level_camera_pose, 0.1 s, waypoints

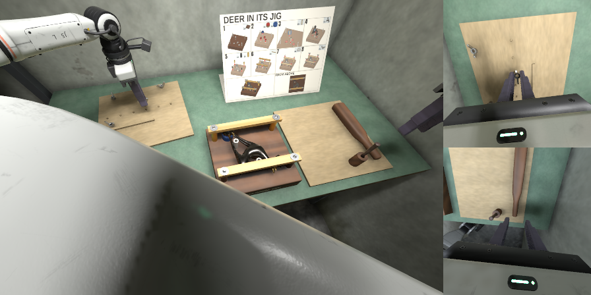R 523 379 290, 0 100 0, 98 0 18, 44. L -297 474 491, 0 100 0, 38 0 -93, 16. Base. Head 28 59. Camera 542, 0 86 51, 100 0 0
R631595322500600500598500518044 L426618373500600500538500407016 B500500500 E500500

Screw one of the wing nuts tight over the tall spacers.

L434617370500600500541500409000
